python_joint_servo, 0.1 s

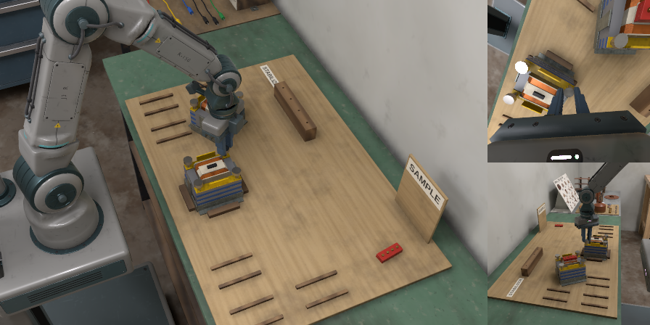R joints -14 17 -11 123 5 41 55, 462 35 119, 1 1 -100, 81 58 1, 20. Torso joints 456. Base. Camera 143 -849 1138, 25 61 -76, 92 -39 -1
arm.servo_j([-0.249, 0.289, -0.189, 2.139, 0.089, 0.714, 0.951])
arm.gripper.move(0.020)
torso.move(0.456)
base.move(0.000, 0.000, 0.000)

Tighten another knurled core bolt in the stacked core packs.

arm.servo_j([-0.315, 0.297, -0.264, 2.137, 0.124, 0.719, 1.296])
arm.gripper.move(0.000)
